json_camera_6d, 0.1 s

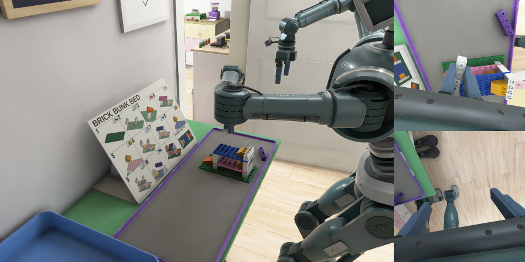R 367 -234 1319, 1 87 49, 50 -43 75, 110. L 118 -8 1133, 1 87 50, 66 37 -66, 14. Base. Camera 675, -1 -87 -49
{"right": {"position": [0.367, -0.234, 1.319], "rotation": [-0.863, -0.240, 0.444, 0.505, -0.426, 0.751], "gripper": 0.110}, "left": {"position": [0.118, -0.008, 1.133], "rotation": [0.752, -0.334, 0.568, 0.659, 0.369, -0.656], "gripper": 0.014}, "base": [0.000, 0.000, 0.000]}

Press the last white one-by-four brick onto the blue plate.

{"right": {"position": [0.367, -0.233, 1.319], "rotation": [-0.863, -0.239, 0.445, 0.505, -0.426, 0.750], "gripper": 0.110}, "left": {"position": [0.108, -0.003, 1.119], "rotation": [0.635, -0.386, 0.669, 0.773, 0.308, -0.555], "gripper": 0.008}, "base": [0.000, 0.000, 0.000]}
